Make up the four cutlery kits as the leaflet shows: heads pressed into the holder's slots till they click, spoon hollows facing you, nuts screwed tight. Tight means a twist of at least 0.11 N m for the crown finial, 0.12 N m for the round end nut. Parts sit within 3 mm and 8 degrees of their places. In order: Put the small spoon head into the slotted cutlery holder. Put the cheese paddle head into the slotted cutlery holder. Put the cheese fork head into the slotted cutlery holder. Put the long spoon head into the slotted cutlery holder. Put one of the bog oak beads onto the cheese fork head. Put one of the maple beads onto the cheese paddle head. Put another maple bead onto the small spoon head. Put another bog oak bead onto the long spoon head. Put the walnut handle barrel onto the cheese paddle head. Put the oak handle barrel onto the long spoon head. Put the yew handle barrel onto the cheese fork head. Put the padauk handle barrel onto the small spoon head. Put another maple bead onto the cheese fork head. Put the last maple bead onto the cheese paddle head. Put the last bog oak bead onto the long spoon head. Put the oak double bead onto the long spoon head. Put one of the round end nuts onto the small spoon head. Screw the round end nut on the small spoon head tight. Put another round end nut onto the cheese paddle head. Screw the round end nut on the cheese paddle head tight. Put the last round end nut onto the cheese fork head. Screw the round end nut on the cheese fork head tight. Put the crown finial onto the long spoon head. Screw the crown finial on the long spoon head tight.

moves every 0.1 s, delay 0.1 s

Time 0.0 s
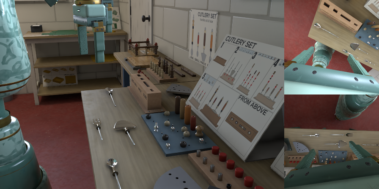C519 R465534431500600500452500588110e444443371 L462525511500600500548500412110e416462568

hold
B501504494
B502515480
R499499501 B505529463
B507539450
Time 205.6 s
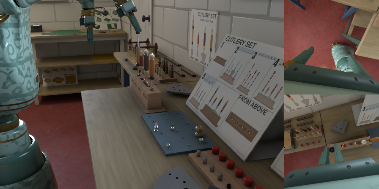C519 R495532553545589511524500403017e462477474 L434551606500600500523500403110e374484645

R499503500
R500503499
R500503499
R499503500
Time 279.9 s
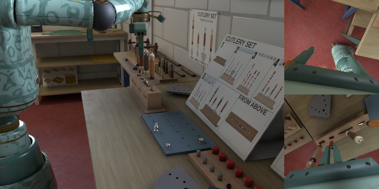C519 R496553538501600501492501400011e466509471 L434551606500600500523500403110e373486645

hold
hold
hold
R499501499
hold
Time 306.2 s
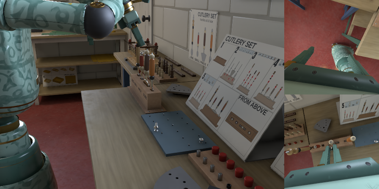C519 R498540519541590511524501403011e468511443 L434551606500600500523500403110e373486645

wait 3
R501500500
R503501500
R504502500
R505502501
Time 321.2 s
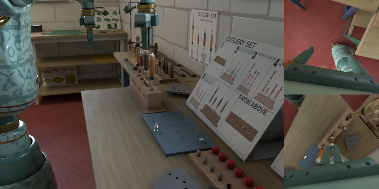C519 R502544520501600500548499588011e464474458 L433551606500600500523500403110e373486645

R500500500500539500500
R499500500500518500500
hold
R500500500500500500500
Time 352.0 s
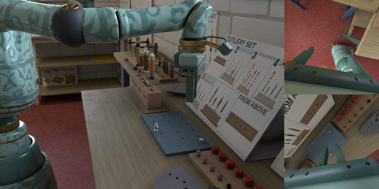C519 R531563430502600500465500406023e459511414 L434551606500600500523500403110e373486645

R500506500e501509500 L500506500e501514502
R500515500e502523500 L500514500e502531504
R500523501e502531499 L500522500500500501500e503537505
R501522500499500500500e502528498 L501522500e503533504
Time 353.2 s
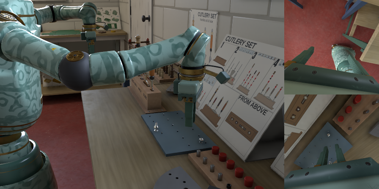C519 R531580430502600499465500406023e460537410 L434568606500600500523500403110e375518649

hold
hold
R510505498
R519509496501500500500
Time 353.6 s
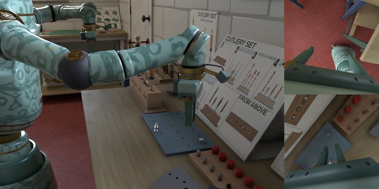C519 R531581430501600499465500406023e460537411 L434568606500600500523500403110e375518649

R520512497
R517514498500501500500
R510513498
R504510499
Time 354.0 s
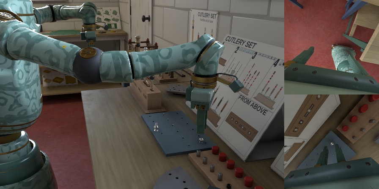C519 R539586429500600500465500406023e466536420 L434568606500600500523500403110e375518649

R501506499
hold
hold
hold
hold
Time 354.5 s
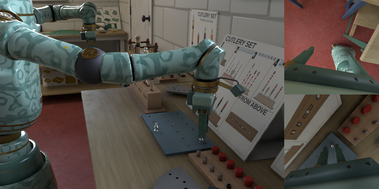C519 R540589428501600500465500406023e467537422 L434568606500600500523500403110e375518649

R499501500
R498502500
R498503499
R498504499
R499505500
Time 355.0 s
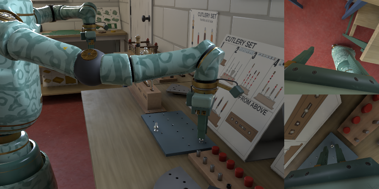C519 R539590428501600500465500406023e466538422 L434568606500600500523500403110e375518649

R499504500
R499504500
R500504500
R500505500
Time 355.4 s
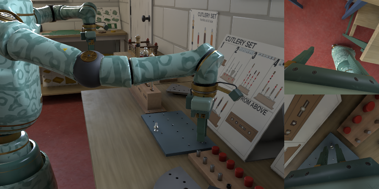C519 R539592428501600500465500406023e466539421 L434569606500600500523500403110e375518649

R500505500
R500503500
R499502500
R499502500
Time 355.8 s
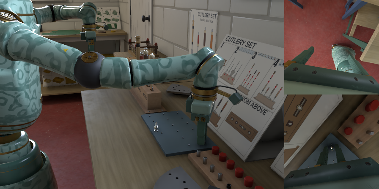C519 R539594428501600500465500406023e466539422 L434568606500600500523500403110e375518649

hold
R500501500
R500502500
R500503500
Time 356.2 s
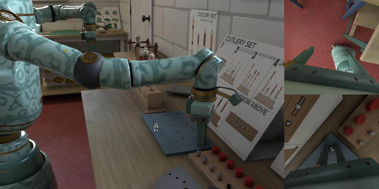C519 R539595428501600500465500406023e466540422 L434568606500600500523500403110e375518649

R500500500
hold
hold
hold
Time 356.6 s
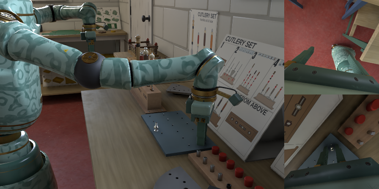C519 R539595428501600500465500406023e466540422 L434569606500600500523500403110e375518649

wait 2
R499495500
R499490500
R500486500
R500486500
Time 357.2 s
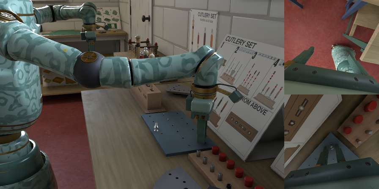C519 R539592428501600500465500406023e466539422 L434568606500600500523500403110e375518649

R499491500
hold
hold
hold
hold
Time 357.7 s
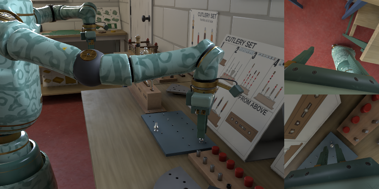C519 R539589428501600500465500406023e466538421 L434569606500600500523500403110e375518649

R500500499
R500503499500501500500
R499505500
R499505500499501499500
R500505499
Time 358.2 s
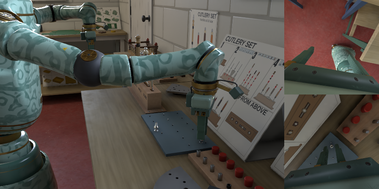C519 R539590428501600500464500407023e466538421 L434569606500600500523500403110e375518649

R500505499500500500500
R499505500
R500504500
R500504500
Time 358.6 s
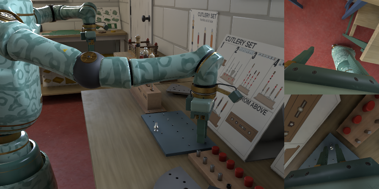C519 R539593428501600499463500407023e466539421 L434569606500600500523500403110e375518649

R500503500
R499502500
R499501500
R499502500
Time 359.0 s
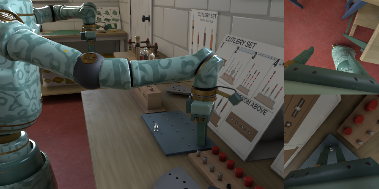C519 R539594428501600499463500407023e466540422 L434569606500600500523500403110e375518649

R500502500
R500499500
hold
hold
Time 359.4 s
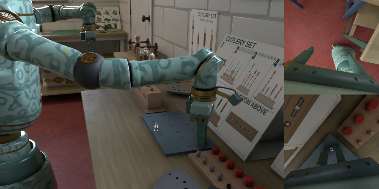C519 R539595428501600499463500407023e466540422 L434569606500600500523500403110e375518649

hold
hold
R499500500
R499500500500500500477
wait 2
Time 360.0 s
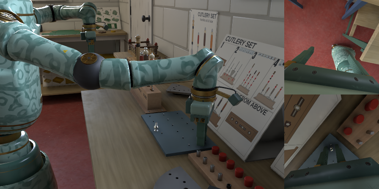C519 R539595428501600499463500407012e466540422 L434568606500600500523500403110e375518649

hold
R500498500
R500493500
R498486500
R494478501
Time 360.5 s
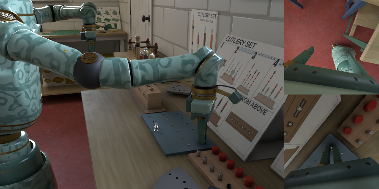C519 R539593428501600499463500407011e466540422 L434569606500600500523500403110e375518649

R489474502
R484478502
R481485503
R483490503
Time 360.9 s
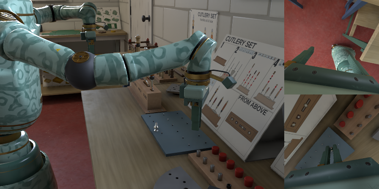C519 R534583429502600499463500407011e463538415 L434569606500600500523500403110e375518649

R487494502
R493497501
hold
hold
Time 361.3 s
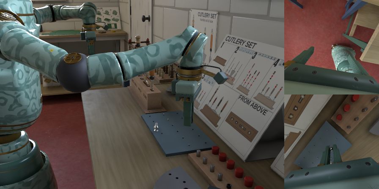C519 R529581430502600499463500407011e460538410 L434569606500600500523500403110e375518649

hold
R499496500 L499497500
R499488500e498490501 L499490500e499496499
R499480499500500499500e497482504 L499481500500500499500e498490498
R499474499e497477506 L498475500e498483497
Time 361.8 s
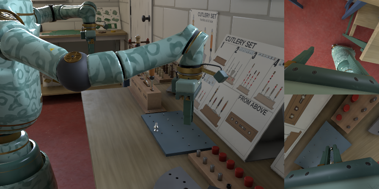C519 R530579430501600499463500407011e459536410 L434566606500600500523500403110e375517649

R499473500e498476507 L498474500e499481497
R500477500e499478507 L500477500e500482497
R500480500e499480508 L500480500e500483497
R500484500e499482509 L500483500e500483497
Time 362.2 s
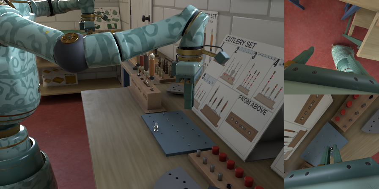C519 R529567429502600499463500407011e458526413 L433555606501600500523500403110e374509648

R500491500e499486509 L500490500500500501500e501486498
R500498500500500500500e500495505 Le501495499
hold
R500500500
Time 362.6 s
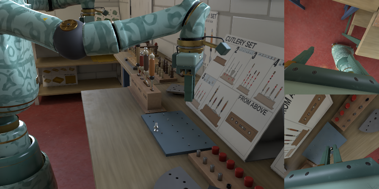C519 R529563429502600500463500407011e458520416 L433551606500600500523500403110e374504647

R500498500500500500500 L500498500
R499498500
R498497504500499499500
R495495513500497498500
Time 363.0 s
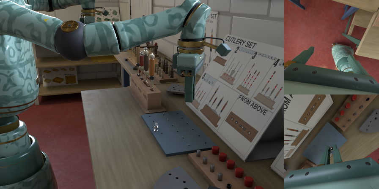C519 R529563430501600499463500407011e458520416 L434551606500600500523500403110e374504647

R491492523499494496500
R487489531499492494500
R485487537500491494500
R484485543500489494500
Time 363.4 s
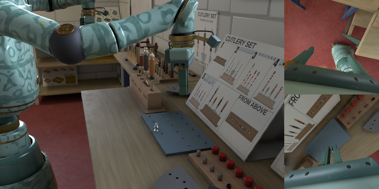C519 R526560439508600499471501404011e456522413 L434551606500600500523500403110e374504647

R483485546500488493500
R482484547500488492500
R482484546500488492500
R483484547499488492500
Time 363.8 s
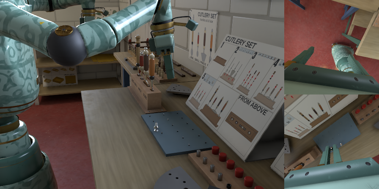C519 R518554458520598501488503401011e455523413 L434551606500600500523500403110e374504647

R483484547499488492500
R483483547500488492500
R483484545500489493500
R485485542500490493500e510500522
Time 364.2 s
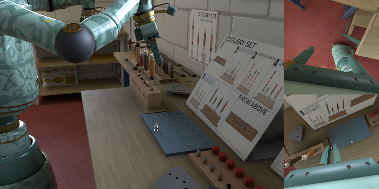C519 R511546479532595504507502400011e459522418 L434551606500600500523500403110e374504647

R487488537500491494500
R489490528500493495500
R492492520500495496500
R494495514500496497500
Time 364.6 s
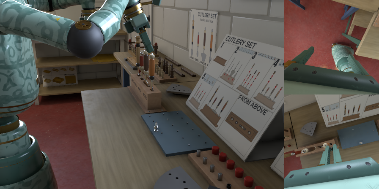C519 R505541495540591509520501402011e462521427 L434551606500600500523500403110e374504647

R496497509
R498498504
R500499501500499500500
hold
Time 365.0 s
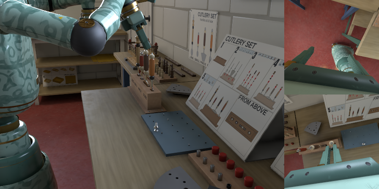C519 R503539499542590510524500403011e464520429 L434551606500600500523500403110e374504647

hold
hold
R499499499
hold
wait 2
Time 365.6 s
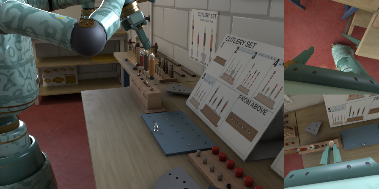C519 R503539499542590510524500403011e463521429 L434551606500600500523500403110e374504647

R500500500
R502501500
R503502501
R503503501500501500500
R503502500
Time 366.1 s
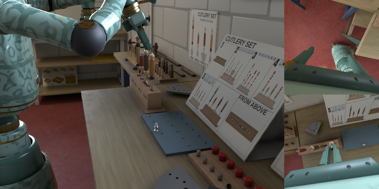C519 R504540500542590510524500403011e463521430 L434551606500600500523500403110e374504647

R503502500501500500500
R503502501
R503503501
R502503500
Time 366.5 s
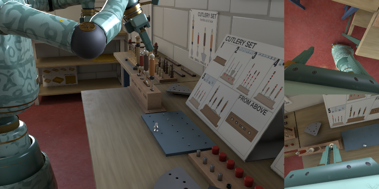C519 R505542500542590511524501403011e463522430 L434551606500600500523500403110e374504647

R501502500
hold
R500501500
hold
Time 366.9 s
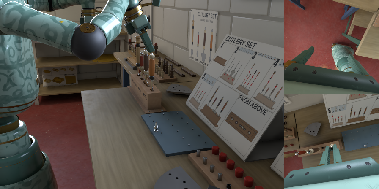C519 R506543500542590511524501403011e463523431 L434551606500600500523500403110e374504647

R499501499
R499502499
hold
R500501500
